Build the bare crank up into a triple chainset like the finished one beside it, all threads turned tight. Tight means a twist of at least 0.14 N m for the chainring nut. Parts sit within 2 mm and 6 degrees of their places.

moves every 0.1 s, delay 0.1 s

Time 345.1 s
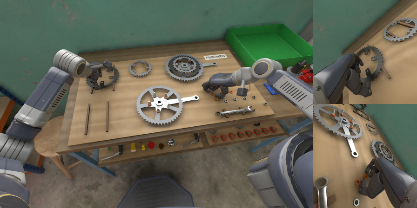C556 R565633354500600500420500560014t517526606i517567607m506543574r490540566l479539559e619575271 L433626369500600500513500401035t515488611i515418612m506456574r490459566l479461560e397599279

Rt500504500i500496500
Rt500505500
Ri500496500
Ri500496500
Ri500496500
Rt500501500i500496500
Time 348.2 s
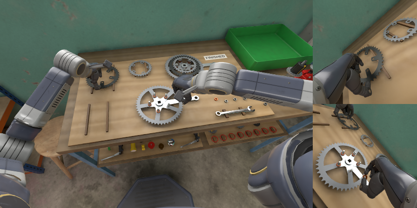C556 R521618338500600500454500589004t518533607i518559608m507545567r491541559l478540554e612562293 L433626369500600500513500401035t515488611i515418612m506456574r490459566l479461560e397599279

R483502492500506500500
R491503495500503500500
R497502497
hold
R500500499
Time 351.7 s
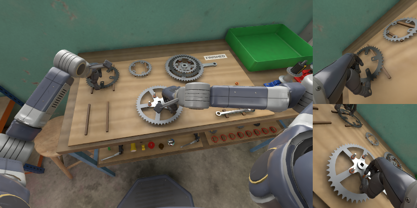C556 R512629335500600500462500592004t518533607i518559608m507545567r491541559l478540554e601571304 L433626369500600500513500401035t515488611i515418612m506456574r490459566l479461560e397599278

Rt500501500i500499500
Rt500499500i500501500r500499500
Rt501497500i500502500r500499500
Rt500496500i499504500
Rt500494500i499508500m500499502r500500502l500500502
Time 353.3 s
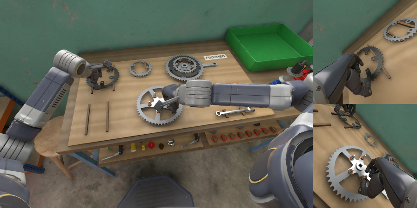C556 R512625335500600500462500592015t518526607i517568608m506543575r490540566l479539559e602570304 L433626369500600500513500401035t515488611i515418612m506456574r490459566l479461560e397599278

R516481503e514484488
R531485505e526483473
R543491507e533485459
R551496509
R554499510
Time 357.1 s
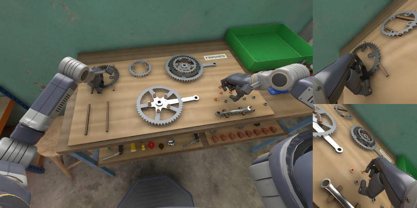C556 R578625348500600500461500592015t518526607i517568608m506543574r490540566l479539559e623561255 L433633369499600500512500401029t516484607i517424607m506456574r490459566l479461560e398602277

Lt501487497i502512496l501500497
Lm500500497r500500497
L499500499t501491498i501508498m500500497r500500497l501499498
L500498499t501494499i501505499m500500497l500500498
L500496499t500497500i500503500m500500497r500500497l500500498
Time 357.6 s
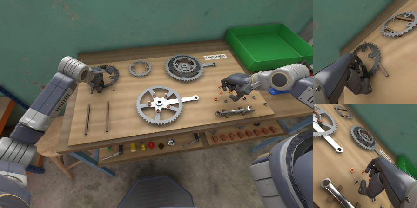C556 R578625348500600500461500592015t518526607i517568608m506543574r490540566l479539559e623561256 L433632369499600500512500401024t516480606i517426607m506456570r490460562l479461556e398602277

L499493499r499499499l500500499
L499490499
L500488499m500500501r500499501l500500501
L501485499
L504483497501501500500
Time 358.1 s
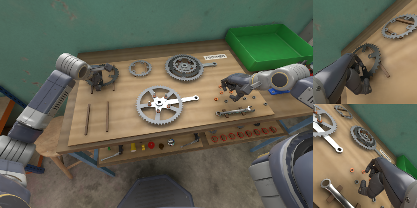C556 R578625348500600500461500592015t518526607i517568608m506543574r490540566l479539559e623561255 L433628369499600500512500401024t516480606i516426608m506456567r490459560l479460555e398600278

L509482493501502500500
L516484488500502500500
L524488483500503500500e501498503
L530493480500503499500e503501502
L533497478500503499500e506504503
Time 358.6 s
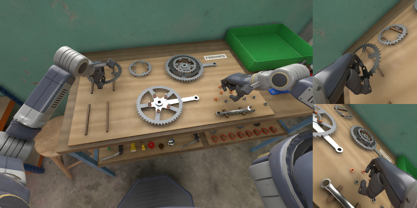C556 R578625348500600500461500592015t518526607i517568608m506543574r490540566l479539559e623561255 L440620364499600500508500400024t516480606i516426608m506456568r490459561l479460556e398598280

L535499476500504500500e508505504
L535499476500504500500e509505505
L535499477500504500500e511504507
L535499477500504500500e512503508
L535499477501503500500e513503509
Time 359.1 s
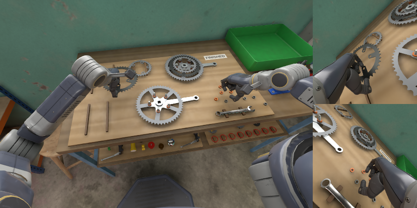C556 R578625348500600500461500592015t518526607i517568608m506543574r490540566l479539559e623561255 L459620351500600500501500400024t516480606i516426608m506456568r490459561l479460556e402601282

L535500476500503500500e514502511
L535499477500504500500
L535499477500504500500
L535499477500504499500
L535499477500504499500
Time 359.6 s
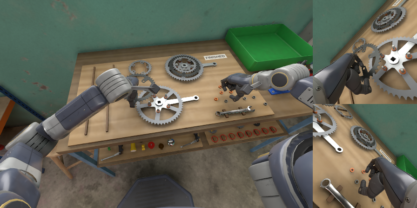C556 R578625348500600500461500592015t518526607i517568608m506543574r490540566l479539559e623561255 L479620339499600500495500400024t516480606i516426608m506456568r490459561l479460556e411602288

L532499478500504500500
L529500480500503500500e520497512
L524500484500502500500e517497510
L517500488501502500500e513499507
L511501491e508500504
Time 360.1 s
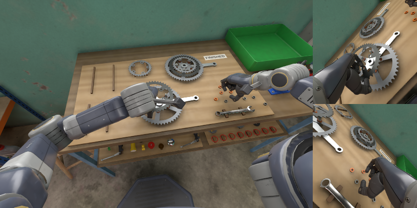C556 R578625348500600500461500592015t518526607i517568608m506543574r490540566l479539559e623561256 L496620328500600500489500401024t516480606i516426608m506456568r490459561l479460556e422602294

L506501494500501499500
L503501497
hold
L499499499
hold
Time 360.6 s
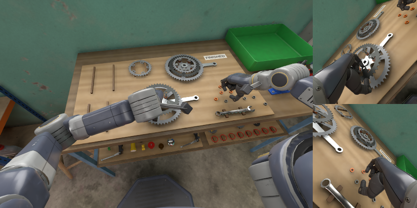C556 R578625348500600500461500592015t518526607i517568608m506543574r490540566l479539559e623561256 L500621326500600500487500401024t516480606i516426608m506456568r490459561l479460556e424602295

hold
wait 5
L499501498502500500500t502498500i501504498m500500501
L499502498503499499500
L499503498
L500504498
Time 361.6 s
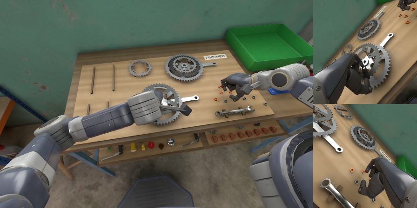C556 R578625348500600500461500592015t518526607i517568608m506543574r490540566l479539559e623561256 L500622325501600502488502401024t517480607i517426607m506456569r490459561l479460556e424603294

L500503499
L499503499
L499503499
L499503499
L499503499
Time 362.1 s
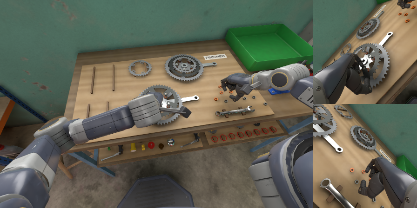C556 R578625348500600500461500592015t518526607i517568608m506543574r490540566l479539559e623561256 L500624325501600502488502401024t517480607i517426607m506456569r490459561l479460556e423604293

L499505499
L500507499
L500507499
L499505498
hold
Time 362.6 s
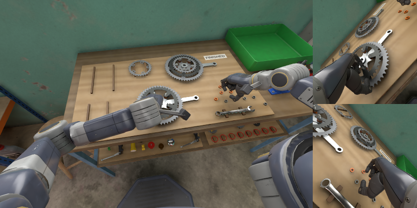C556 R578625348500600500461500592015t518526607i517568608m506543574r490540566l479539559e623561256 L500628325501600502488502401024t517480607i517426607m506456569r490459561l479460556e423606291

L499500499
hold
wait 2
Lt500499500i500502499
Lt499500500i500500501
Lt500502500i500498500
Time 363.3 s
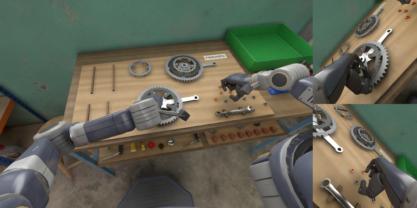C556 R578625348500600500461500592015t518526607i517568608m506543574r490540566l479539559e623561256 L500628325501600502488502401024t517480607i517426607m506456569r490459561l479460556e422606291

Lt499503500i500497500
hold
Lt500502500
Lm500500502r500500502l500500502
L500498499m500500504r500501503
L500496499i499500500l500501502
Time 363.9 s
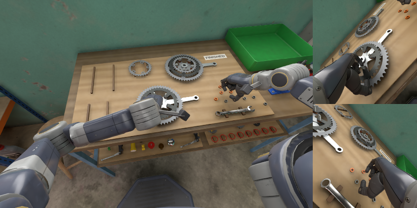C556 R578625348500600500461500592015t518526607i517568608m506543574r490540566l479539559e623561256 L500628325501600502488503401029t516484607i517423608m506456570r490459561l479460556e423606291

L499493499m500500503r500501503l500500502
L499488499500501500500
L498484500500502500500
L495483508500504500500l501500501
L490485520500506500500e488487505
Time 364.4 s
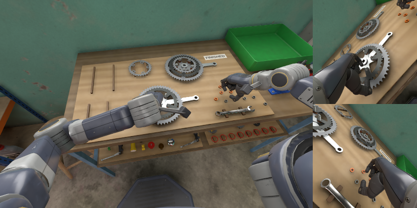C556 R578625348500600500461500592015t518526607i517568608m506543574r490540566l479539559e623561256 L499623326501600502486503401029t516484607i516423607m506456574r491460566l478461559e423604293

L484490531500509500500e480487502
L480494539500512500500
L478497544499513500500
L477498545500513500500
L478499544500513500500
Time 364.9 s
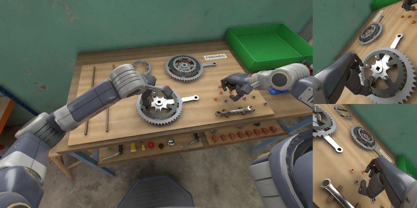C556 R578625348500600500461500592015t518526607i517568608m506543574r490540566l479539559e623561256 L492618344501600501468501405029t516484607i516423607m506456574r491460566l479461559e414598294

L478500544500513500500e491486504
L478500545500513500500e494484507
L478499545501513500500e500485509
R497500498 L478500544501513500500e506485512
R493501497 L478501544500513500500e510483514
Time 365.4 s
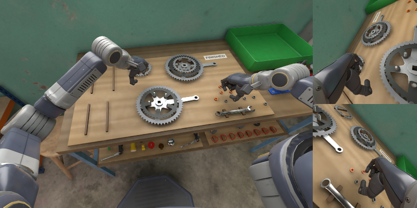C556 R578625348500600500461500592015t518526607i517568608m506543574r490540566l479539559e623561255 L480618369500600500446500416029t516484607i516423607m506456574r491460566l479461559e411590296

R487503497 L480505540501512500500
R482504497 L484510533501510500500
R481504497e499500511 L488515523500508500500
R485503497e499498510 L493516512501506501500
R490502497e499501507 L496513504501504501500
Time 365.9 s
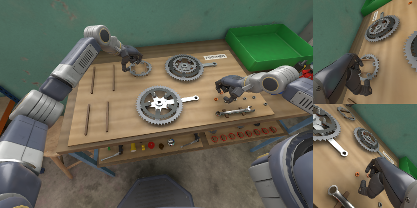C556 R571627347500600500462500592015t518526607i517568608m506543574r490540566l479539559e623562258 L471623389501600499430500429029t516484607i516423607m506456574r491460566l479461559e418584303

R494500497 L498508500
R497499498 L499504500500501500500
hold
L499500499
hold
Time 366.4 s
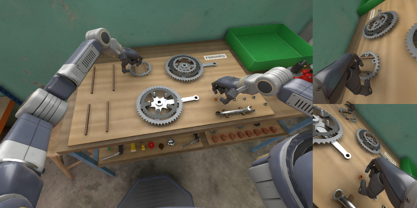C556 R568628347500600500461500592015t518526607i517568608m506543574r490540566l479539559e623561259 L470627391500600499427500432029t516484607i516423607m506456574r491460566l479461559e421584304

hold
R497504499
R494509499
R495510499
R498509499
R500506499
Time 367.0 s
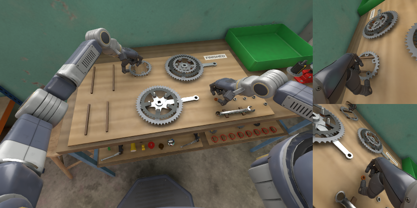C556 R567631347500600500462500592015t518526607i517568608m506543574r490540566l479539559e623564260 L470627391500600500427500432029t516484607i516423607m506456574r491460566l479461559e421584304

R500504499
R499502499
hold
hold
Rt500505500i501495500
hold
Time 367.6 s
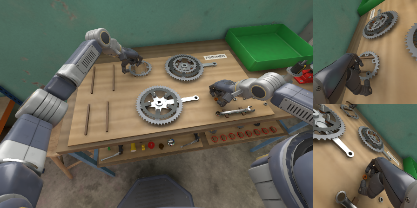C556 R567633347500600500462500592014t518526607i517567608m506543574r490540566l479539559e622565261 L470627391500600500427500432029t516484607i516423607m506456574r491460566l479461559e421584304

hold
Rt500503500i500495500
Ri500495500
Ri500495500
Rt500502499i501495500
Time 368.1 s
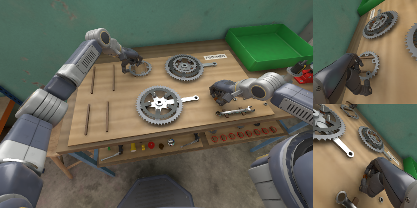C556 R567633347500600500461500592005t518532607i518560608m506543574r490540566l479539559e622565261 L470627391500600500427500432029t516484607i516423607m506456574r491460566l479461559e421584304

Rt500503499i501495500
Rt500500499i500499499
Rt500502499i500497498m500500498r500501498l500501498
R500499498m500500497r500500497l501500497
R500497499t501503499i501496499m500500497
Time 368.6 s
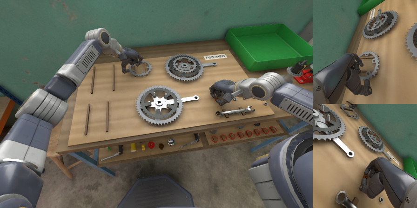C556 R567633347500600500461500592003t518532606i518558608m506543573r490540565l478539558e622565261 L470627391500600500427500432029t516484607i516423607m506456574r491460566l479461559e421584304

R499494499t500503499i501496498m500500497r500500497l501501498
R499492499m500500497l500501498
R499488499500498499500m500500497r499501497
R498484499500496499500e501487503
R493479499500494500500m500501498l500501498e501485504
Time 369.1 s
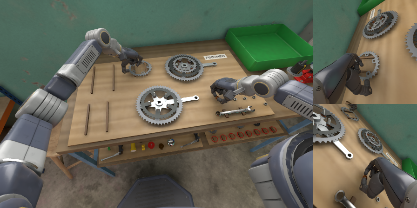C556 R567629347500600500460500591003t518533607i519558608m507543568r490541561l479540555e623563260 L470627391500600500427500432029t516484607i516423607m506456574r491460566l479461559e421584304

R486474498500492500500e500487507
R473475496500490500500e499488514
R458481494500487500500e497492525
R448489493500485500500e493497534
R445496493500485501500e490500538
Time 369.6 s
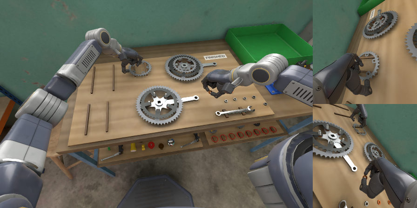C556 R552618345500600500443500582003t518533607i519558608m507544567r490541559l478541553e622557267 L470627391500600500427500432029t516484607i516423607m506456574r491460566l479461559e421584304

R445499493500485501500e486501542
R444499492500485500500e482502545
R444499492500485500500e477503546
R444500493500485500500e474504545
R444500493501485501500e468503544
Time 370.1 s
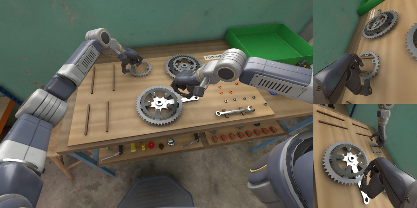C556 R522617342500600499421501562003t518533607i519558608m507544567r490541559l478541553e614556290 L470627391500600500427500432029t516484607i516423607m506456574r491460566l479461559e421584304

R444499493501485501500
R451500493500486500500
R461501494500489500500
R473502495500493501500
R484503497500495501500e487502510 L500499498
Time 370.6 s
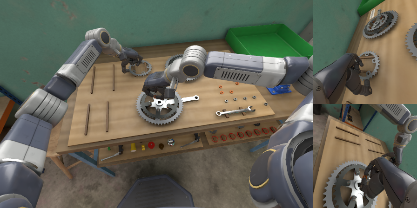C556 R496618339500600500409500541003t518533607i519558608m507544567r490541559l478541553e597559310 L470627391500600500427500432029t516484607i516423607m506456574r491460566l479461559e421584304

R493502498e493499505
R498500499e496502502
Rm500500499r500501499
hold
R500499499501500500500
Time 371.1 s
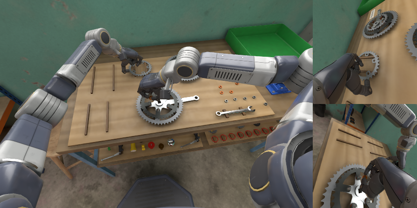C556 R493619339500600499407500538003t518533607i519558608m507544567r490541559l478541553e593559313 L470627391500600500427500432029t516484607i516423607m506456574r491460566l479461559e421584304

hold
hold
R500500499
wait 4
R497503497500500497500
R495506495500500495500
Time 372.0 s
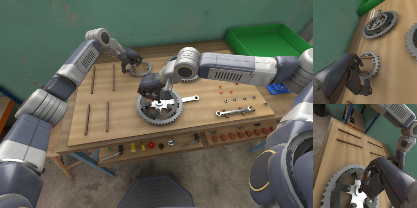C556 R493619339500600500407500538003t518533607i519558608m507544566r490542559l478541553e593559313 L470627391500600500427500432029t516484607i516423607m506456574r491460566l479461559e421584304

R495505495500500495500
R496504497501500496500
R498503498
R500503498
R500503499
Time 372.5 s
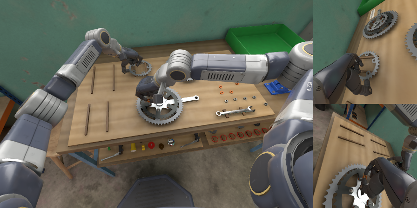C556 R491622338507600501408506538003t518533607i519558608m507544566r490542559l478541553e589558316 L470627391500600500427500432029t516484607i516423607m506456574r491460566l479461559e421584304

R500502499
R500502499
R500503499
R500505499
R500506499
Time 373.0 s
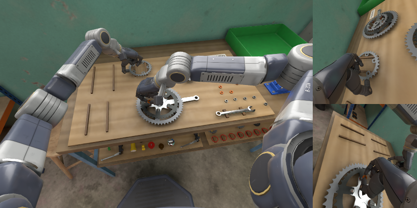C556 R491624337507600501408506538003t518533607i519558608m507544566r490542559l478541553e589559316 L470627391500600500427500432029t516484607i516423607m506456574r491460566l479461559e421584304

R500505499
R500504499
R500503499
R500502499
R500501499
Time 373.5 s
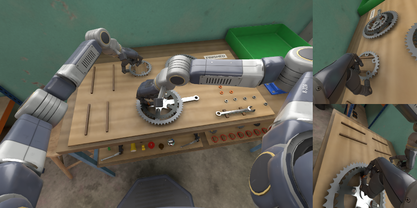C556 R491626337507600501408506538003t518533607i519558608m507544566r490542559l478541553e589561316 L470627391500600500427500432029t516484607i516423607m506456574r491460566l479461559e421584304

hold
hold
Rt501503498i500498499
Rt500501500i500499500
Rt500499500i500501500
Rt500497500i500502500
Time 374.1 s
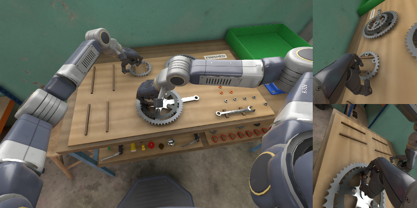C556 R491627337507600501408506538003t518533607i518558608m507544566r490542559l478541553e589561316 L470627391500600500427500432029t516484607i516423607m506456574r491460566l479461559e421584304

Rt500496501i500504500
Rt499493500i499509500m500499503r500500502l500500502
Rt499496500m500499505l500500503
Rm500500506l500498505
Rt500500499m500500505r500500502l501498503
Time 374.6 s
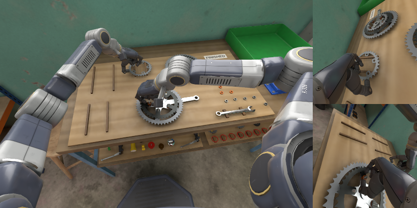C556 R491627337507600501408506538013t517526607i518566608m507543569r490541560l478541555e589561316 L470627391500600500427500432029t516484607i516423607m506456574r491460566l479461559e421584304

Rr500500502l501499503
Rm500500502
R499499499r500500502
R499497499r500500502l500500501e499497501
R500494499r500500502e499493501
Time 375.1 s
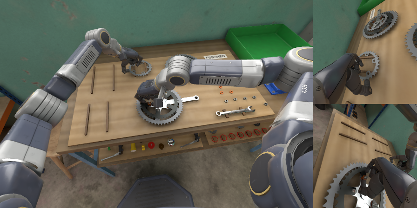C556 R491626337507600501408506538014t517526606i518567608m507544574r490541563l479539559e589561316 L470627391500600500427500432029t516484607i516423607m506456574r491460566l479461559e421584304

R501491499
R503486499500501500500r500499501
R507483500r500499501
R519485503500502501500
R531489507500504501500
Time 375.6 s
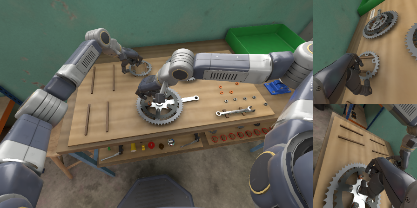C556 R494620338507600501408506539014t517526606i518567608m507544574r490540565l479539560e590557315 L470627391500600499427500432029t516484607i516423607m506456574r491460566l479461559e421584304

R542494509499505501500e532499474
R549498510499505501500e534500469
R551499511500506501500e533502465
R551499511500506501500e529505464
R550499511500505501500e523507466
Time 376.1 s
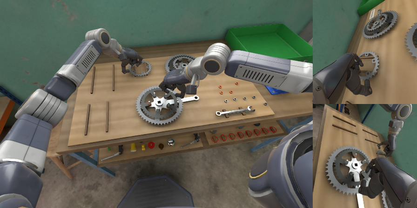C556 R519618344504600500412504548014t517526606i518567608m507544574r490540565l479539560e607557299 L470627391500600499427500432029t516484607i516423607m506456574r491460566l479461559e421584304

R550500511500505500500e521508466
R551500511500506500500e516507469
R551500511500506501500e514508469
R550499511500505501500e510508474
R550500511500505501500e507509478
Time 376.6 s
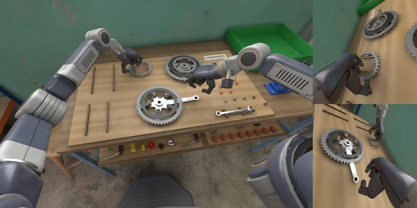C556 R547618350502600499418502557014t517526606i518567608m507544574r490540566l479539560e618561280 L470627391500600500427500432029t516484607i516423607m506456574r491460566l479461559e421584304

R550501511500506500500e505508482
R549503511501506500500e503508486
R541509509501505500500e502510488
R531515506500504501500e500512493
R518517503500503500500
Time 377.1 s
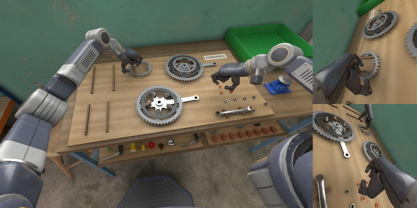C556 R572621356500600500424500565014t517526606i518567608m507544574r490540566l479539560e621566269 L470627391500600500427500432029t516484607i516423607m506456574r491460566l479461559e420584304

R508516501
R503511500500501500500
R500506499500501500500
hold
R499500499
